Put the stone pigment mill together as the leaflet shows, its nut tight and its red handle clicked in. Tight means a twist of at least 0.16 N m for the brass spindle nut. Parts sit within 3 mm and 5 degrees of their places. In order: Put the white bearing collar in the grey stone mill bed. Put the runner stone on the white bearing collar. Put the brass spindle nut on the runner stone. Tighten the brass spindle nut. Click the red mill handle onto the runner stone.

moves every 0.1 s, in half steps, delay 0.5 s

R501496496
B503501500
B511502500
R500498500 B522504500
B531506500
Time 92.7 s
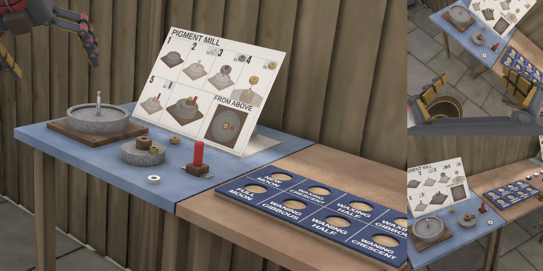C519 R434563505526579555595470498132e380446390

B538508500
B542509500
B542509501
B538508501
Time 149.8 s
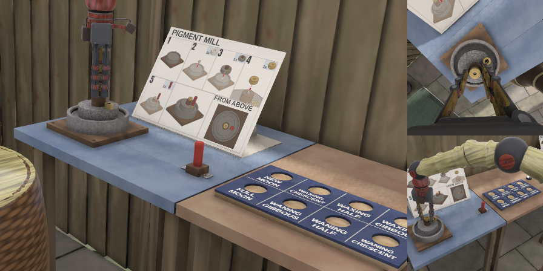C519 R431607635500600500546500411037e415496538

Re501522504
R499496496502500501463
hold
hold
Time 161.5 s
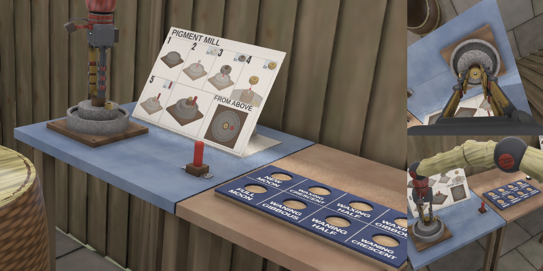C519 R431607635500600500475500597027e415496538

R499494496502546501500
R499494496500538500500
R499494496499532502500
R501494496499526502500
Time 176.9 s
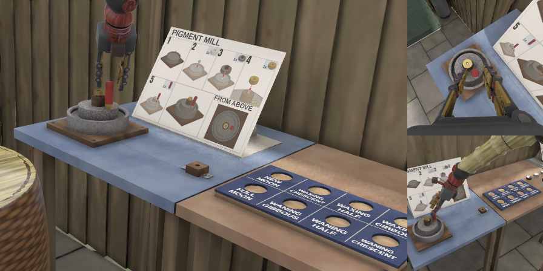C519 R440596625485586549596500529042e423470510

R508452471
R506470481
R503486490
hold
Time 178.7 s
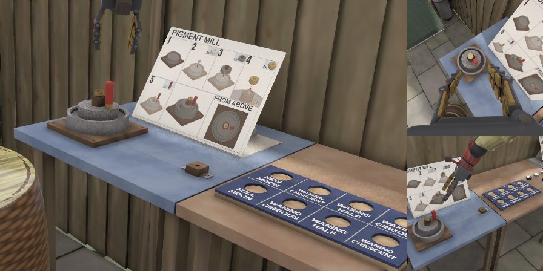C519 R444570610485586549596500529070e421454493

hold
hold
hold
hold
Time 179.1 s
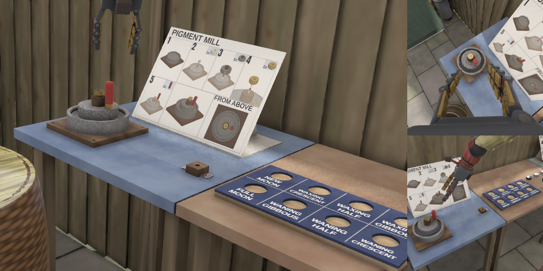C519 R444570610485586549596500529070e421454493

hold
hold
hold
hold
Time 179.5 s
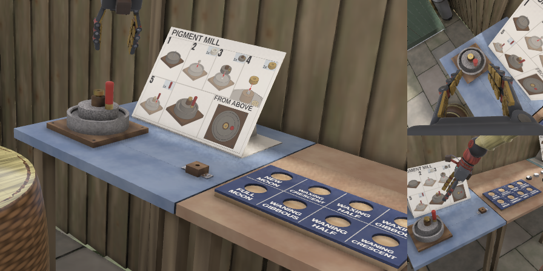C519 R444570610485586549596500529070e421454493

done
